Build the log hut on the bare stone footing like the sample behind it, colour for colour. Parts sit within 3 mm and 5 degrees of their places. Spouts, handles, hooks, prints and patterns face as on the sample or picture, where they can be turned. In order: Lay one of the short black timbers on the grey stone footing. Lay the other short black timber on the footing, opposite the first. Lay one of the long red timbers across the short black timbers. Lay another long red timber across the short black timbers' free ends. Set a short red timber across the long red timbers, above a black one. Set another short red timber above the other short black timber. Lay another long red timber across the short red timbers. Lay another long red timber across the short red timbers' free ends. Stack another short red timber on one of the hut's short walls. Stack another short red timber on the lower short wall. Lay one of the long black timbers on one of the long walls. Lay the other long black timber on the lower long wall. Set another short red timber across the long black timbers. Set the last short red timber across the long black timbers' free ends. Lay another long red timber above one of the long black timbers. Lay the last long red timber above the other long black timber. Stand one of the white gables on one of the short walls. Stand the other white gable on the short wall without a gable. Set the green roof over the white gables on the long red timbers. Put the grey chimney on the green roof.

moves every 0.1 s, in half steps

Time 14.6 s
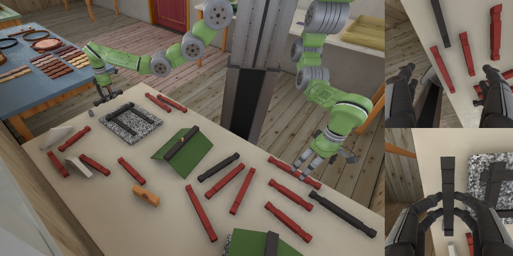C545 R389673480499600500575501434016t518483646i518516646m482515646r482483646e466622479 L609657361499600500412499453126t518574647i518426647m482426647r482574647e620614435

R602486412500498497500 L622530500500468497500
R605494409 L602526499500474497500
R606498408500498497500 L568516500500482497500
R605500409500498497500 L537506501500490500500
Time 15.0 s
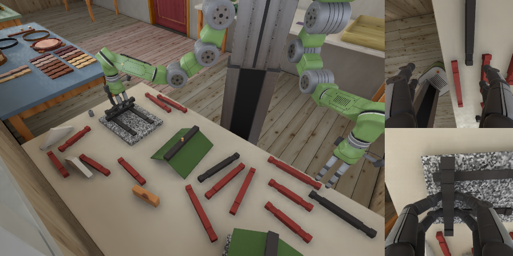C545 R412671459499600500576501435016t518483646i518516646m482515646r482483646e483632472 L631663361500600500423500436126t518574647i518426647m482426647r482574647e625617435

R605504409
R605508412500498497500 L503498502
R596514420
R580516434498498499500 L502498501
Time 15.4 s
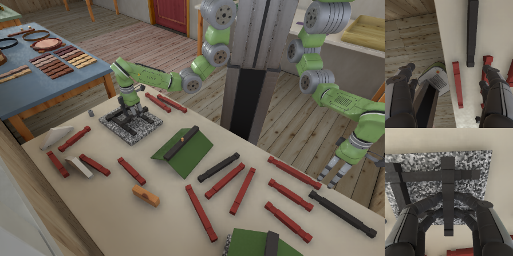C545 R432674442499600501577501436016t518483646i518516646m482515646r482483646e498637468 L631664361499600500423500436126t518574647i518426647m482426647r482574647e625617435

R556514455
R531506476
R512500491
hold
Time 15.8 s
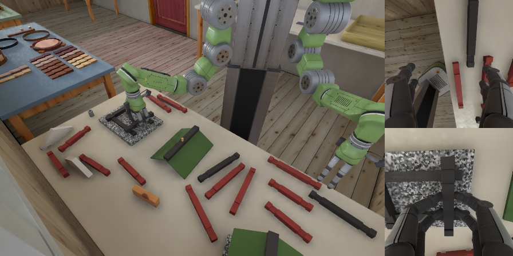C545 R438676437499600500577501436016t518483646i518516646m482515646r482483646e503640467 L631664361499600500423500436126t518574647i518426647m482426647r482574647e625617435

hold
hold
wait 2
L503496502
L503494502
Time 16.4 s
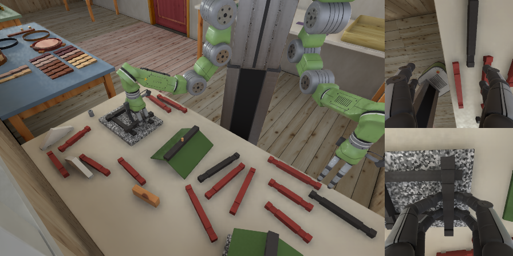C545 R438676437500600500577500436016t518483646i518516646m482515646r482483646e503640467 L632663361499600500423500436126t518574647i518426647m482426647r482574647e625617435

hold
hold
hold
R502498501
R502504501501498498500
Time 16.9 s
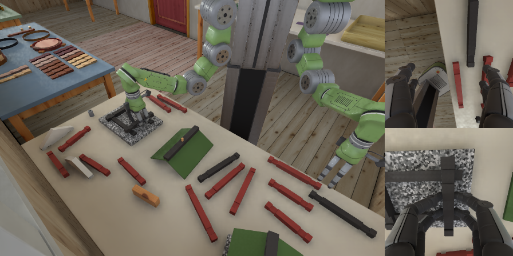C545 R438677437500600500577500436016t518483646i518516646m482515646r482483646e503640467 L632663361499600500423500436126t518574647i518426647m482426647r482574647e625617435

R502506501501496498500
R502506501
R502506501
R502508501
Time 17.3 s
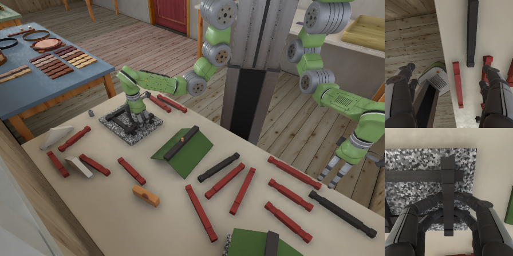C545 R438679437500600501578500438016t518483646i518516646m482515646r482483646e503641467 L632663361499600500423500436126t518574647i518426647m482426647r482574647e625617435

R502506501
R503506502
R502504504
R500500503
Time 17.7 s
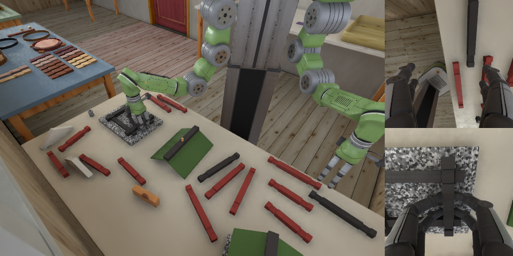C545 R438681437500600501578500437016t518483646i518516646m482515646r482483646e504642467 L632663361499600500423500436126t518574647i518426647m482426647r482574647e625617435

hold
hold
Rt500511496i500485495m500484494r500516494
Rt500505499i500493498m500493498r500508498
R502494501t500499500i500500499m500501500r500499500
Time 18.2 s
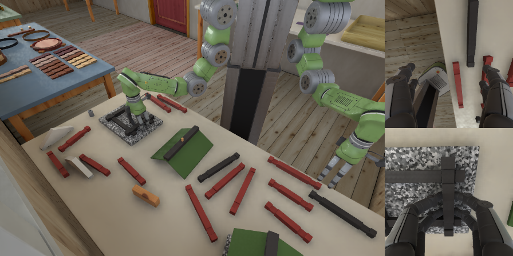C545 R438681437500600501578500438017t518483646i518516647m482515647r482483646e504642467 L632663361499600500423500436126t518574647i518426647m482426647r482574647e625617435

Ri500501500
Rt500498500i500501500m500501500r500498500
Rt500498500i500502500m500502500r500498500
R503492502t500496500i500504500m500504500r500496500
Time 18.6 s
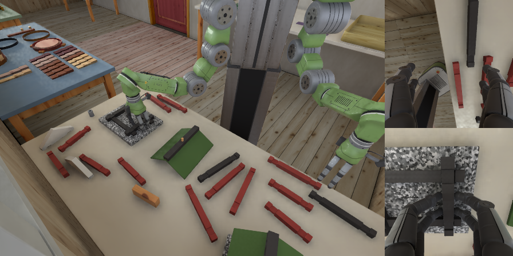C545 R438681437500600501578500438022t518480647i518518646m482518647r482480647e504642467 L632663361499600500423500436126t518574647i518426647m482426647r482574647e625617435

R503488502t500493500i500509500m500509500r500493500
R502480501
R504468498t500496500m500506500
R517440485
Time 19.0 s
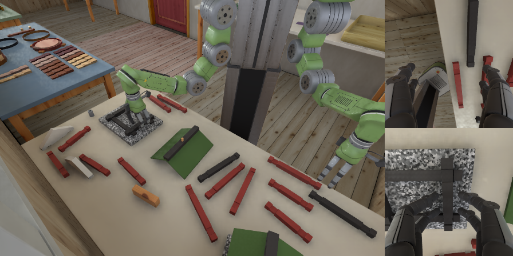C545 R438676436500600501578500437037t518474647i518526647m482526647r482474647e503640467 L632663361499600500423500436126t518574647i518426647m482426647r482574647e625617435

R533414468500498500500r500499500
R557416443
R577432425500496500500
R589460413e536462490 Le500506500
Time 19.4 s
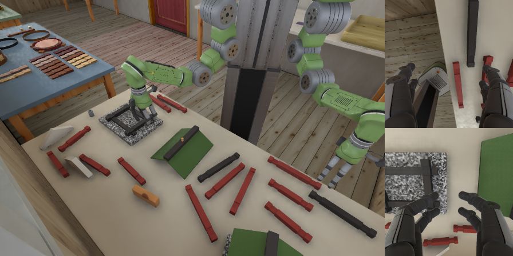C545 R449663426500600501579501439038t518473647i518527647m482527647r482473647e508627465 L632663361499600500423500436126t518574647i518426647m482426647r482574647e625617435

R595482409498496499500
R597494409497496500500
R599496413497496500500
R601494414498496499500
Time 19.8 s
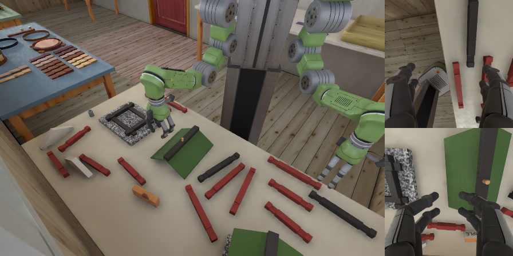C545 R471661405499600501581501441038t518473647i518527647m482527647r482473647e514625462 L632663361500600500423500436126t518574647i518426647m482426647r482574647e625618435

R604496417497496498500 L502496504
R606496418497496498500
R607498419497496500500
R610506422498496499500
